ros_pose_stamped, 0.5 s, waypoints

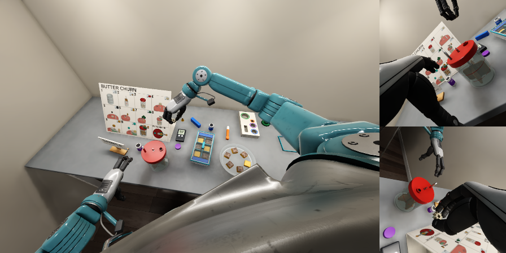R 464 -140 236, 16 15 -98, -8 99 14, 14, tips 15 31 124, 23 61 125, 6 60 125. L 339 121 143, 33 -17 -93, -82 44 -37, 96, tips 16 25 116, 21 -119 116, 4 -119 117. Base. Head -27 51. Camera 90 -34 665, 56 -28 -78, -45 -89 0
right_pose: {position: {x: 0.4638, y: -0.1402, z: 0.2364}, orientation: {x: -0.036, y: 0.993, z: 0.071, w: 0.082}}
right_gripper: {position: 0.0140}
right_thumb: {thumb_x: 0.0152, thumb_y: 0.0314, thumb_z: 0.1239}
right_index: {index_x: 0.0233, index_y: 0.0612, index_z: 0.1247}
right_middle: {middle_x: 0.0057, middle_y: 0.0596, middle_z: 0.1250}
left_pose: {position: {x: 0.3392, y: 0.1210, z: 0.1432}, orientation: {x: -0.505, y: 0.842, z: -0.163, w: 0.100}}
left_gripper: {position: 0.0960}
left_thumb: {thumb_x: 0.0157, thumb_y: 0.0253, thumb_z: 0.1155}
left_index: {index_x: 0.0214, index_y: -0.1188, index_z: 0.1163}
left_middle: {middle_x: 0.0045, middle_y: -0.1192, middle_z: 0.1173}
base: {forward: 0.0000, left: 0.0000, turn_left: 0.000}
head: {pan: -0.463, tilt: 0.898}

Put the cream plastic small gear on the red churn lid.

right_pose: {position: {x: 0.4159, y: -0.0232, z: 0.2276}, orientation: {x: -0.311, y: 0.950, z: 0.006, w: 0.010}}
right_gripper: {position: 0.0006}
right_thumb: {thumb_x: 0.0151, thumb_y: 0.0427, thumb_z: 0.1208}
right_index: {index_x: 0.0225, index_y: 0.0566, index_z: 0.1232}
right_middle: {middle_x: 0.0056, middle_y: 0.0532, middle_z: 0.1222}
left_pose: {position: {x: 0.3391, y: 0.1212, z: 0.1431}, orientation: {x: -0.505, y: 0.842, z: -0.163, w: 0.099}}
left_thumb: {thumb_x: 0.0149, thumb_y: 0.0256, thumb_z: 0.1153}
left_index: {index_x: 0.0214, index_y: -0.1196, index_z: 0.1156}
left_middle: {middle_x: 0.0036, middle_y: -0.1185, middle_z: 0.1172}
base: {forward: 0.0001, left: -0.0001, turn_left: 0.000}
